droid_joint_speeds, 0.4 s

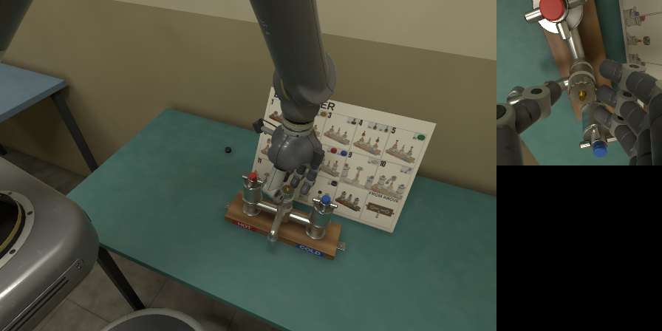R joints 41 39 16 112 -29 36 -9, 501 -236 158, 0 0 -100, 98 -22 1, 40, tips 0 -33 176, 30 30 178, 0 30 178, -30 30 178. Torso joints 907. Camera 72 -367 661, 62 34 -70, 49 -87 1

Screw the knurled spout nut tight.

[0.36, 0.11, 0.43, -0.03, -0.52, 0.15, -1.80, 0.74, 0.000, 0.000, 0.000, 0.000, 0.000, 0.000, 0.000, 0.000, 0.000, 0.000, 0.000, 0.000, 0.000]
